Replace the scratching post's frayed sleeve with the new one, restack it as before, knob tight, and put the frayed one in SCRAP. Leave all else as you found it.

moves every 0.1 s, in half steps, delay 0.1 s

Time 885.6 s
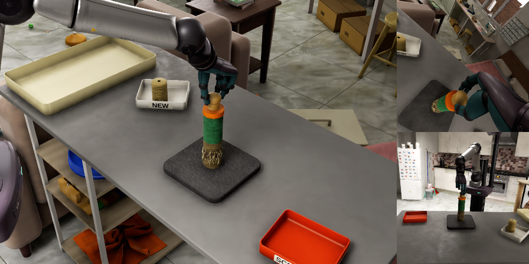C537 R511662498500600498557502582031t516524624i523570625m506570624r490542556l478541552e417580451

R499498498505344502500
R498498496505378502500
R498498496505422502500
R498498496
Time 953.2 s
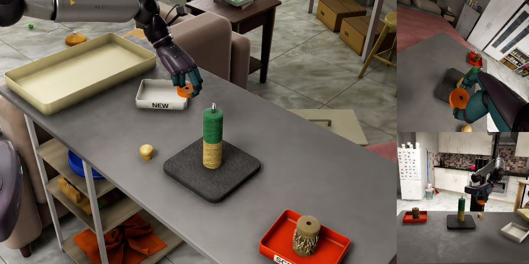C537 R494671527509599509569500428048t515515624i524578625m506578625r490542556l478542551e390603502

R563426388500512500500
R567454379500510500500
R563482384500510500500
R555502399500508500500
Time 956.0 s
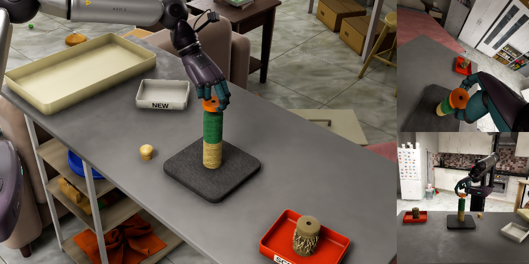C537 R511665498510599507561500421048t515515624i524578625m506578625r490542556l478542551e401599494

R498532496
R498528496
R498518496
hold
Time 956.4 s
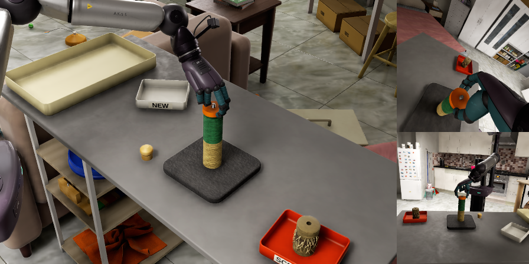C537 R511669498510599507561500421048t515515624i524578625m506578625r490542556l478542551e402600495

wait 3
Rt501511499i500494500m500494499
R499496498t500504500i500498500m500498500
R499492498t500499500i500501500m500501500
R499486498t500497500i500503500m500503500
R499466498t500495500i500505500m500505500
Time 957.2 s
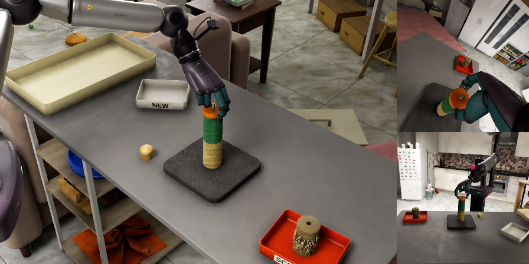C537 R511669498510599507561500421051t515513624i524579626m506579626r490542556l478542551e402600496

R491446500500498500500t500499500i500502500m500502500r500499502l500499502
R460440509499496503500i500499500m500499500r500500503
R421448517497492504500t500502500i500498500m500498500r500499503l501498505
R385470528496492504500m500499500r500499506l500499503e405462489
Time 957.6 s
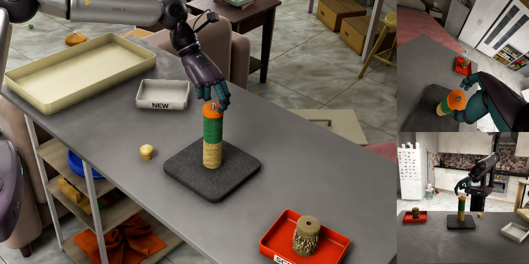C537 R510663498510599507561500421056t515511624i524582626m506582625r490541558l478541553e400598494

R365492534496490504500l500500503e390466490
R361524536496490504500r500499504l500500503
R367554533496490506500r500500502l501500502
R382584528495490507500r500500502l501500502
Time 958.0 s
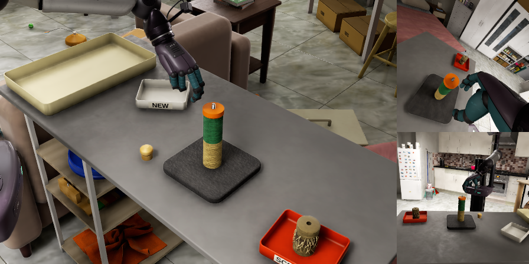C537 R492661503507600506565500424054t515512624i524581626m506581626r490540564l478540557e385592492

R396606525495490507500
R411622520494492505500l500500501
R422632519496492504500l500499501
R434638515496492504500
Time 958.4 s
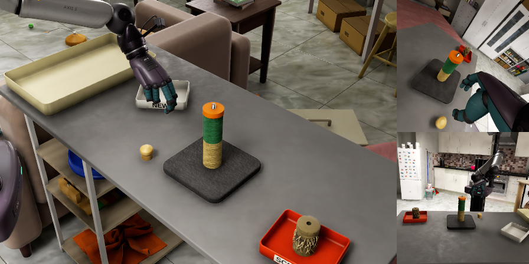C537 R475675508504600503569500428054t515512624i524581626m506581626r490540566l479540559e374593494

R444638512496490506500
R461624506
R477604503497494504500
R490576498499496503500
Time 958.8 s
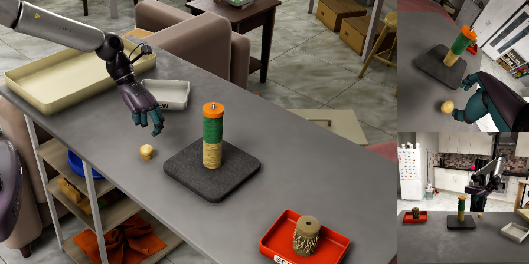C537 R466696510501600501572500431054t515512624i524581626m506581626r490540566l478539560e371600500

R496550497
R499528498
hold
hold
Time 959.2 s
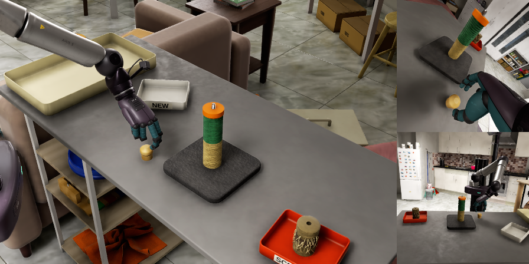C537 R465706510500600500574500432054t515512624i524581626m506581626r490540566l478539560e373605504

hold
hold
R496514497
R496530497
R495544498
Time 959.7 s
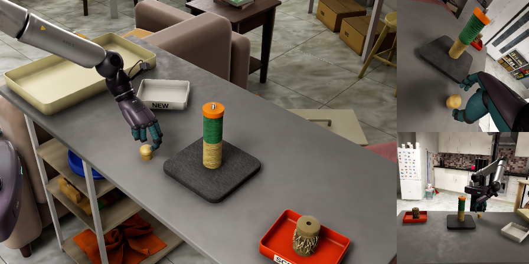C537 R465707510500600500574500432054t515512624i524581626m506581626r490540566l478539560e373605504

R497546499t500506500i500494500m500494500
R497536499t500512500i500488500m500488500
Rt500512500i500488500m500488500
Rt500511500i500494500
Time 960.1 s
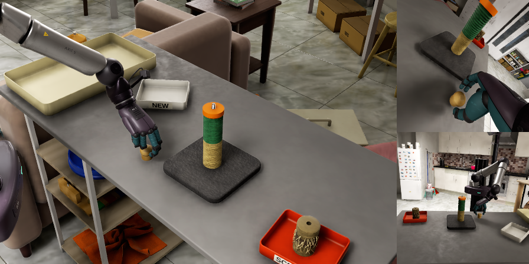C537 R464714511500600500574500432043t515517625i524575626m506575626r490540566l478539560e374609507

R498502496t500498500i500497500
Rt500505499i499496499m500496499l501500499
Rt501512497i499492498m500493497r500500497l501500497
Rt501520495i499491498m500492497
Rr500500497l501500497
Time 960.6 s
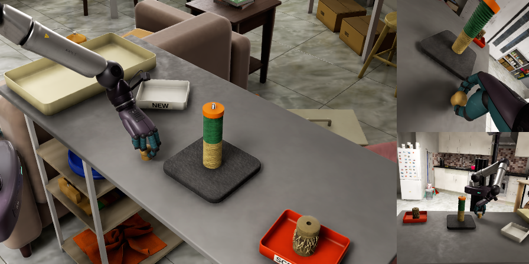C537 R464715510500600500574500432031t515522624i524568625m506569625r490540564l479539558e374610507

Rt501520495i499490498m499491497r500500497l501501497
R499492498500498500500
R499480498500496500500r500500497l500500498
R499458498500488500500t502519495i498490497r500501497l500500498
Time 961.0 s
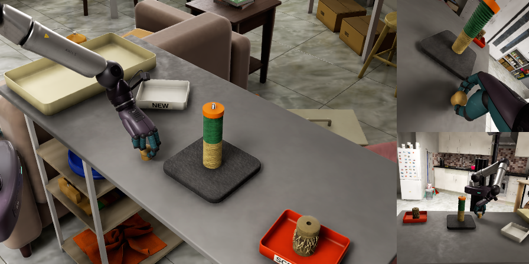C537 R464715511500600500574500433030t515523624i524568626m506569625r490540561l479540555e374610507

R501434497500478500500
R509408496500466500500
R519390493500458500500r500501498l500501499
R529380490500452500500
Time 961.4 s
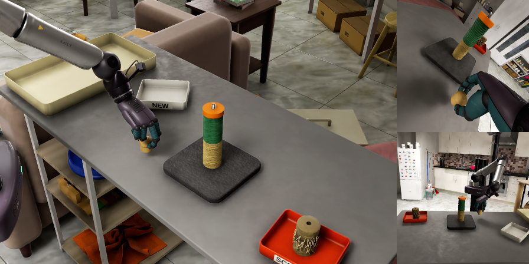C537 R465705511500600500581500442030t515523624i524568625m506569625r490541558l479540553e372604503

R534376488500450500500
R538376486500450500500r499501499l500501499
R540376487500450500500
R544378485501450497500
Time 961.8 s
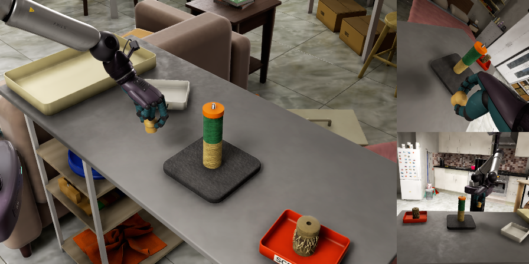C537 R470686509499600500594501465030t515523624i524568625m506569625r490542557l478541552e373590490

R547380486501448497500
R550386484502448499500
R556394483500448500500
R564404480500450500500
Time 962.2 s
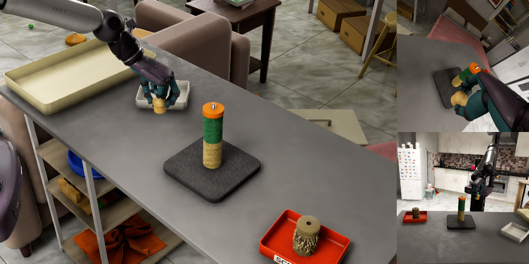C537 R477669507500600500600500491030t515523624i524568625m506569625r489542556l478541551e378578474

R570414479500450500500
R579430474502450499500
R589444473502448499500
R605464468501448497500
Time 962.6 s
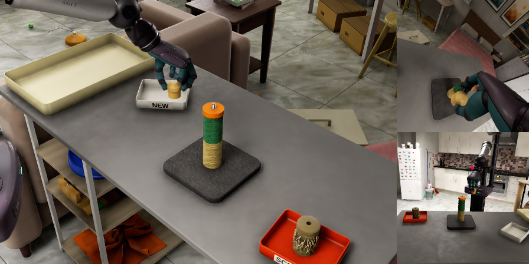C537 R488657504499600500599501517030t515523624i524568625m506569625r489542556l478541551e386573461

R613478466501448497500
R606496467501452497500
R590508471502458499500
R562520476502466499500
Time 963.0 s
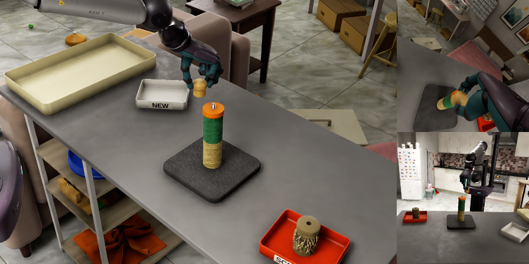C537 R504653500500600499591501542030t515523624i524568625m506569625r489542556l478541551e400575457

R538526483502466499500
R518522491502442499500
R506514495500412500500e573522453
R503504496502382499500e591534446
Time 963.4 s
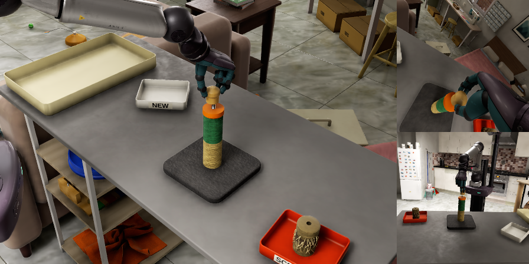C537 R511657498499600499579501562030t515523624i524568625m506569625r489542556l478541551e410577454

R501498497502362499500
R501496497504352500500
R500496496504348500500
R499496494504378500500t500519495r500501499
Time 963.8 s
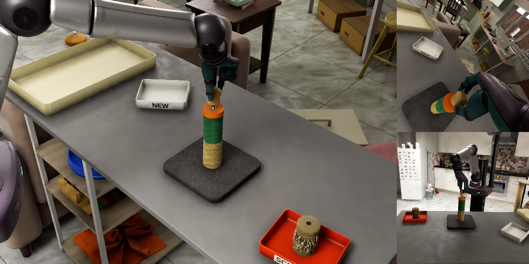C537 R511658498500600499521501598030t515523624i524568625m506569625r489542556l478541551e425584447

R498498492503420501500
hold
hold
hold
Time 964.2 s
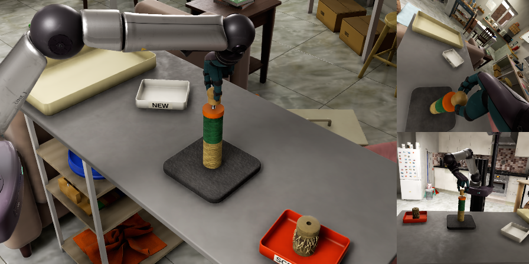C537 R511657498500600500477500597030t514523624i524568625m506569625r490543556l478541551e438594445

hold
hold
R497500499
R496502500
R495506498
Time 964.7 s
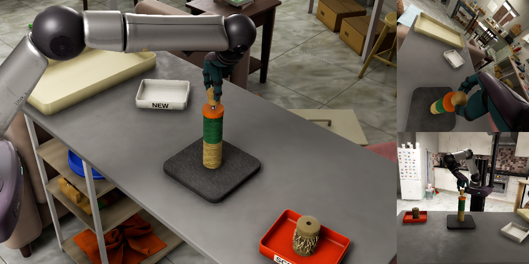C537 R511658498500600500476500597030t514523624i524568625m506569625r490543556l478541551e438595445

R495510498
R496512497
R499514498
R499514498t502519495
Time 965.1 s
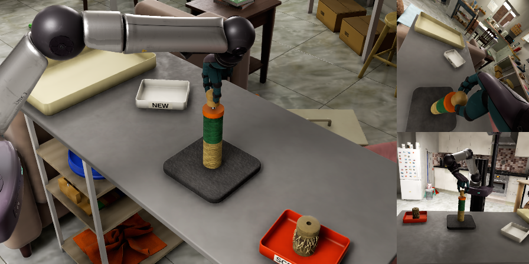C537 R511659498500600500476500597030t514523624i524568625m506569625r490543556l478541551e438594445

R499514498
R497510499
hold
R496502497
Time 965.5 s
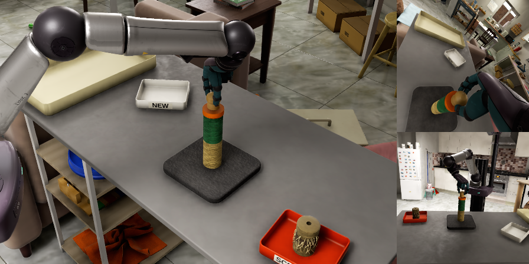C537 R511661498500600500476500597030t514523624i524568625m506569625r490543556l478541551e439595445

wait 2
R497502499500542500500
R497502499500582500500e431440505
R497500499500618500500
R497502499500634500500
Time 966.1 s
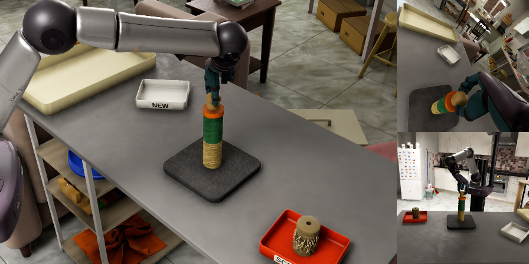C537 R511661498500600500498500600030t514523624i524567625m506568625r490543556l478541551e435591445

R499502498500640500500
R498502496499642498500t504520495m500492498
R498502496499638498500
R498502496501632497500
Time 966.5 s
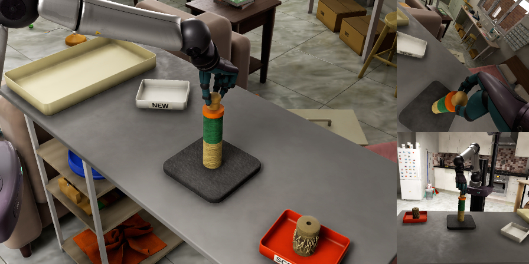C537 R511661498499600499565501576030t513523624i524567625m506569625r490543556l478541551e419581449

R498502496501628497500e416508622
R498502496501626497500
R498502496499630498500
R498502496498636496500
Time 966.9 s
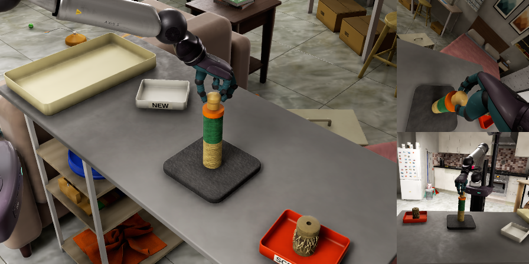C537 R511661498499600501598501520030t514523624i524568625m506569625r490543556l478541551e406580465

R496500497496640497500
R497500499496642497500
R497500499496642497500
R497500499497644499500
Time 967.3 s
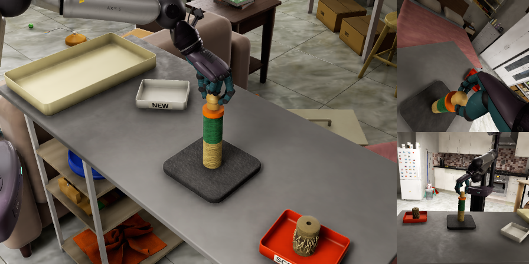C537 R512661498499600501587501451030t515523624i524568625m506569625r490543556l478541551e400592488

R496500497497622499500
R496502497497582499500t504520495
hold
hold
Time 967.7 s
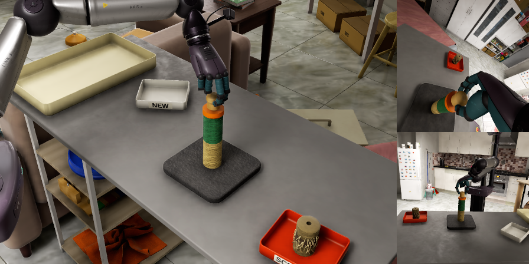C537 R512661498500600500545500411030t514523624i524568625m506569625r490543556l478541551e410608498

hold
hold
hold
R497502499500494500500t502510498i499495499m500496499
R497502499500478500500t499500500i500499500m500499500
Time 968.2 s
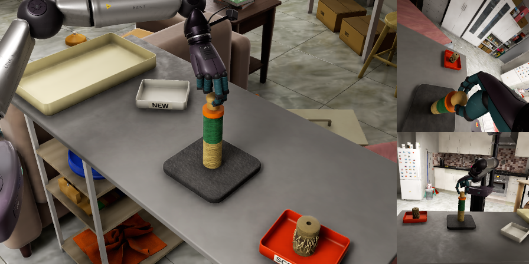C537 R511661498500600500541500409030t515523624i524568625m506569625r490543556l478541551e412610498

R497500499501440502500t500498500i500502500m500502500e448458495
R497500499501398502500t500496500i500504500m500504500
R497500499501368502500t500494500i500508500m500508500r500499502l500499502
R495500498502352499500i500507500m500508500r501497503l500499504
